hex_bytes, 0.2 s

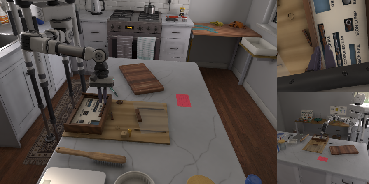R -160 577 813, 2 96 -29, -100 4 4, 11. Base. Camera 1570, 2 54 84, 100 -3 0

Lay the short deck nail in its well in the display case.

86570D81476899D6B1B50800800800
